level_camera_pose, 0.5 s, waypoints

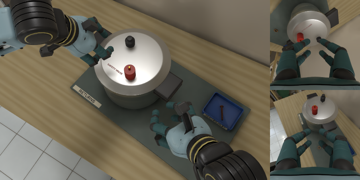R 47 533 164, -37 67 65, 87 0 49, 20, tips 19 -18 131, 19 18 131, -19 18 131, -19 -18 131. L -110 505 345, 33 88 35, -35 -24 91, 24, tips 19 20 131, 19 -20 131, -19 -20 131, -19 20 131. Base. Camera 807, -4 92 40, 100 5 0
R512633291463567565587500549020t500500500i500500500m500500500r500500500 L473626336533588535465476591024t500500500i500500500m500500500r500500500 B500500500

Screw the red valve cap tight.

L469624337537583542459473587023m500499500
